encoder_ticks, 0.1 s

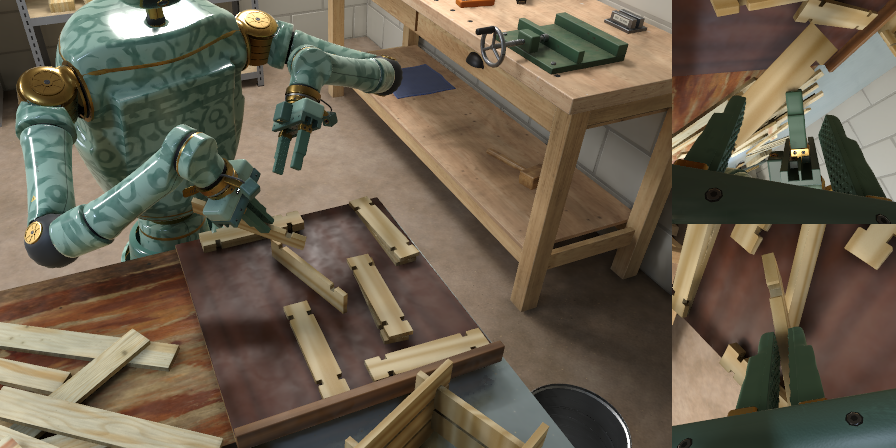R joints 74 27 -45 107 112 -112 -103, 531 -56 162, 16 52 -84, 44 -80 -41, 9. L joints 81 44 -56 135 89 -81 7, 469 48 212, 43 -64 -63, 83 2 55, 58. Torso joints 228. Base. Camera 1289 -551 856, -59 52 -61, 66 75 0
2887,2360,1536,3262,3323,773,873,9,2965,2554,1406,3579,3066,1125,2127,58,228,0,0,2048

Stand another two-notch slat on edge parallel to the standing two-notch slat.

2860,2390,1517,3296,3167,776,918,0,2950,2515,1387,3551,3001,1121,2190,57,228,0,0,2048
